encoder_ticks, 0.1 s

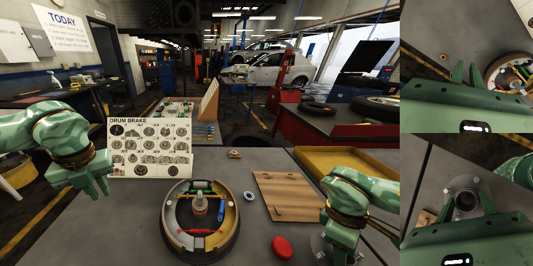R joints 104 76 -114 128 -133 117 157, 297 -376 942, -28 -20 -94, -59 81 0, 57. L joints 118 64 -102 125 -114 110 -127, 387 272 1070, 1 0 -100, 47 -89 0, 16. Torso joints 335. Base. Head 0 31. Camera 158 0 1395, 86 0 -51, 0 -100 0
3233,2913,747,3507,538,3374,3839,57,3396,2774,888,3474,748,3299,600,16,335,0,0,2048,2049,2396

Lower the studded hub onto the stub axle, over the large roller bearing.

3243,2911,752,3509,541,3389,3833,49,3395,2776,888,3475,747,3298,600,16,335,0,0,2048,2050,2396
